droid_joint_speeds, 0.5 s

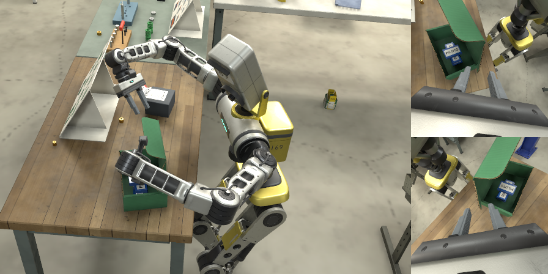R joints 109 51 -93 90 -38 98 -80, 389 -175 1093, -39 51 -77, 80 60 -1, 40. L joints 114 50 -100 87 -35 98 -85, 394 179 1092, -41 -50 -76, -78 62 1, 40. Torso joints 370. Base. Camera 547 1280 2199, -21 -73 -65, -97 22 7

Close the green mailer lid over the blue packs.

[-0.18, 0.91, 0.02, 0.83, 0.07, -0.90, 0.49, 0.60, -0.12, 0.91, 0.01, 0.82, 0.04, -0.86, 0.53, 0.60, 0.001, 0.000, 0.000, 0.000]
